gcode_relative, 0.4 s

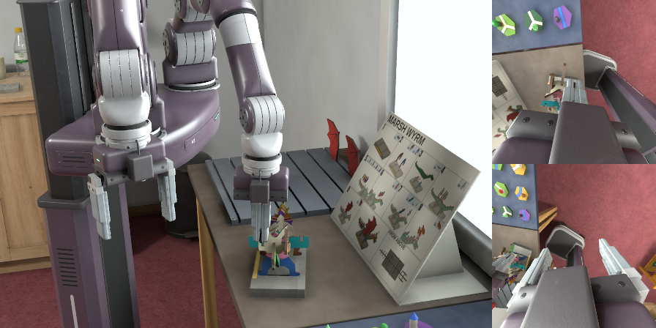R 166 -440 288, 0 0 -100, -71 -71 0, 94. L 304 -210 164, -4 0 -100, -99 -13 4, 4. Base. Camera 553 -1306 719, -23 91 -35, 97 23 -4

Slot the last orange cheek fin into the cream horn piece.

T2 G91 G1 X1.2 Y-0.3 Z-7.8 A0.0 B0.0 C0.0 S0.0
